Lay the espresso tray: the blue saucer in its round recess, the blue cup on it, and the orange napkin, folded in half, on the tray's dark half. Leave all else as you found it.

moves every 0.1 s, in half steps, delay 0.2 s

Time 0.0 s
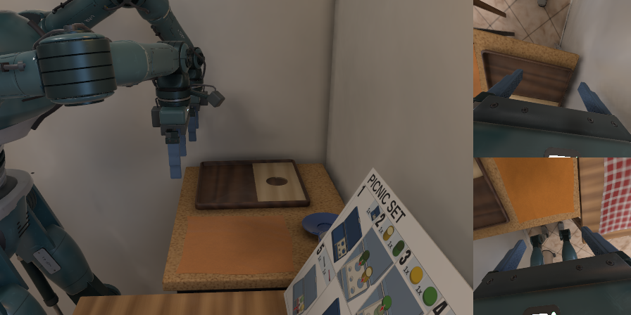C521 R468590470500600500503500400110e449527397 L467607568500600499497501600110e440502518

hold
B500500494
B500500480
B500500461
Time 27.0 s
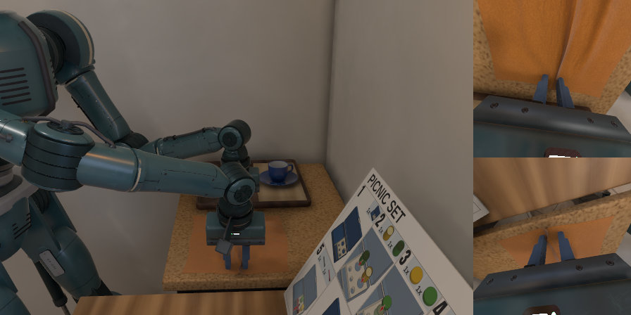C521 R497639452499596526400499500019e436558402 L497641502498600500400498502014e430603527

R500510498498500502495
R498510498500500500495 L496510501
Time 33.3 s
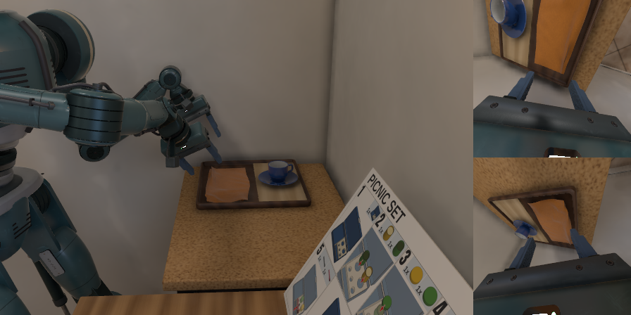C521 R477613524540578547409542507069e443551426 L475614576543590501410543498070e393611566

hold
hold
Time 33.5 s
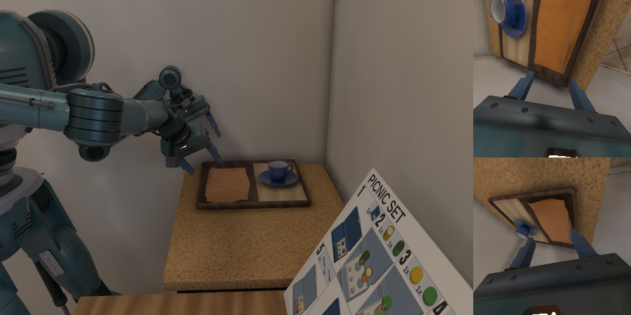C521 R477613524540578547409542507069e443551426 L475614576543590501410543498070e393611566

done
